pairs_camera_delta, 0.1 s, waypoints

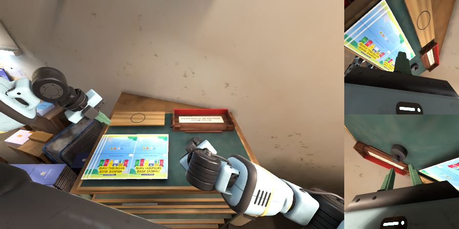R 89 137 530, 7 2 100, -78 63 4, 38. L -252 25 515, 29 49 82, 65 -73 21, 0. Base. Head 15 41. Camera 1422, 0 -75 -66

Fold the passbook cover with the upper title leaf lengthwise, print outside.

R: position x=-15 y=+12 z=-27 rotation rx=+7.9 ry=+3.2 rz=-10.5 grip=-6 | L: position x=-1 y=+0 z=+0 rotation rx=+0.2 ry=+0.4 rz=-0.4 | head pan=-0.3 tilt=-0.1
